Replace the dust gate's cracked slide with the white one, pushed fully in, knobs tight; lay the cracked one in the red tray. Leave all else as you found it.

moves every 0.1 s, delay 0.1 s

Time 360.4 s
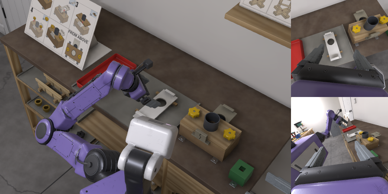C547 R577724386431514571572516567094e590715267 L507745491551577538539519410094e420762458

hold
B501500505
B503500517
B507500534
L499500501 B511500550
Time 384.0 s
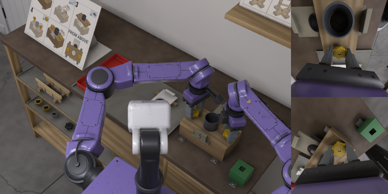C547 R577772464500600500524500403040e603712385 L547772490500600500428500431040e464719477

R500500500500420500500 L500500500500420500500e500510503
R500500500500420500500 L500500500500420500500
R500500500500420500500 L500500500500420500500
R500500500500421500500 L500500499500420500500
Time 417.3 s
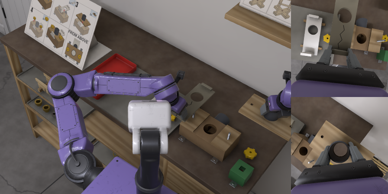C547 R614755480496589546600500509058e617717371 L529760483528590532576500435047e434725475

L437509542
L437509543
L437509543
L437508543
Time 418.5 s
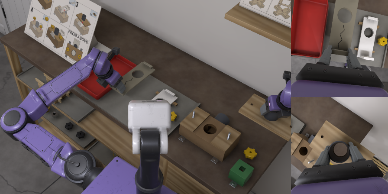C547 R614755479496589546600500509058e617717371 L471768522528591532576500435047e398741450

L439513543501499500500
L442515542
L451516537
L462515530
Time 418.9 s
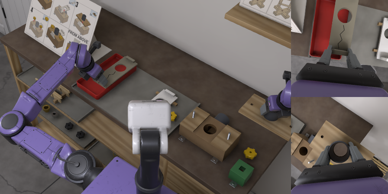C547 R614755479496589546600500509058e617717371 L453772535528591532576499435047e396743448

L476510519
L488505510
hold
hold
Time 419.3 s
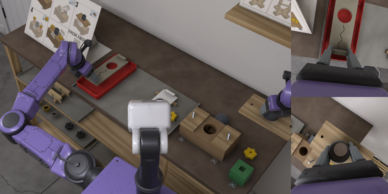C547 R614755480496589546600500509058e617717371 L445776542528590532576500435047e396743448

hold
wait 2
L500508499500501499500
L500516498
L500523497500502499500
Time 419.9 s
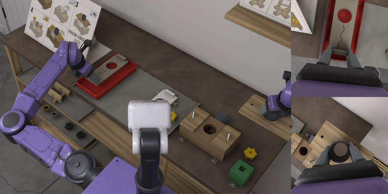C547 R614755479496589546600500509058e617717371 L445777542528590532576500435047e396743448

L500524497
L500520497
L500516498
hold
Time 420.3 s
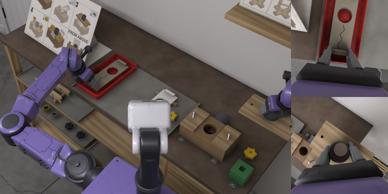C547 R614755480496589546600500509058e617717371 L445784541529590532575499434047e396744447

hold
hold
hold
hold
L500500500501500500517
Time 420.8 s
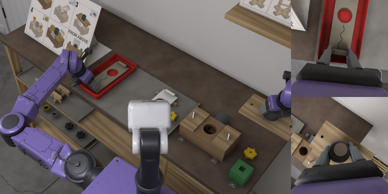C547 R614755480496589546600500509058e617717371 L445786541529590532575499434047e395744447

hold
hold
L499500499500500500500
L499493499
L500482499
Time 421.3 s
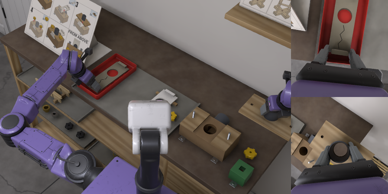C547 R614755479496589546600500509058e617717371 L445786541529590533575500434064e395744447

L502466498
L507451494
L517451484
L532463471499500501500
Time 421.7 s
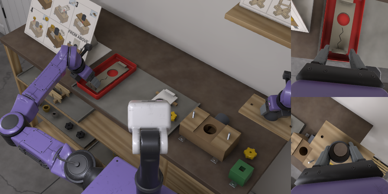C547 R614755480496589546600500509058e617717371 L445778540529590532575500434064e396743447

L544479460
L551491453
L554498450499500501510
L556500449499500501500
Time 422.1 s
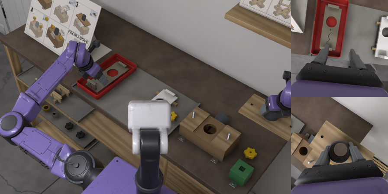C547 R614755479496589546600500509058e617717371 L457769531528591532575500434064e395743447

L556502448498499501500
L557502448
L556502448
L556502449498500500500
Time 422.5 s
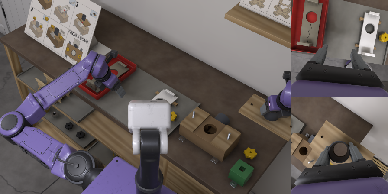C547 R614755479496589546600500509058e617717371 L474769515527591531576500435074e396743448

L551502453
L544502459499500501500
L534501468499500501500
L524501476
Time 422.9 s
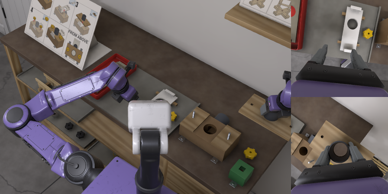C547 R614755479496589546600500509058e617717371 L490769501526592530576500435074e400740453

L515501485
L508501492
hold
hold
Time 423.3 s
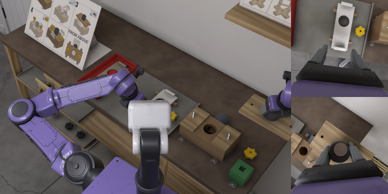C547 R614755479496589546600500509058e617717371 L496770495525592530576500435074e403737457

hold
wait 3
L502510501
L503520502
L504529502
